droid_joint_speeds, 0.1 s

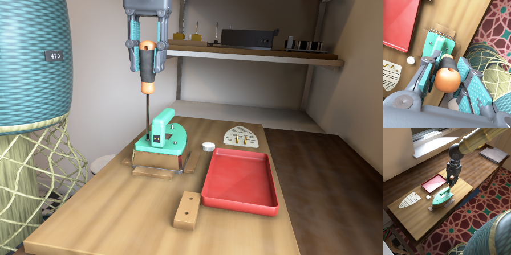R joints 160 13 23 128 -29 -42 116, 546 -115 236, 0 0 -100, -97 -25 0, 31. Torso joints 548. Camera 798 -593 280, -29 90 -31, 94 32 5

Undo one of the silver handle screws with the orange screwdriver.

[-0.22, 0.44, 0.32, 0.01, -0.61, -0.27, -1.47, 0.81, 0.004]
